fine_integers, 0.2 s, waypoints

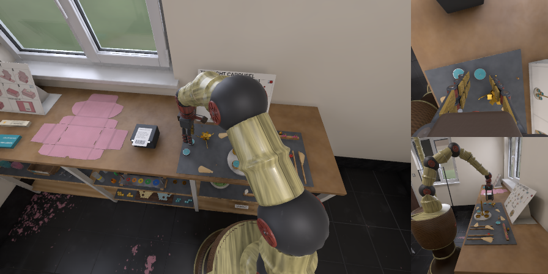R 596 287 81, 0 0 -100, 96 -26 0, 52. Base. Camera 50 197 865, 57 1 -82, 2 -100 0
59634,28712,8137,24955,19074,84,5196,0,0,0

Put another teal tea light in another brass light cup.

59811,28703,5237,24953,19078,87,5196,-5,31,-2
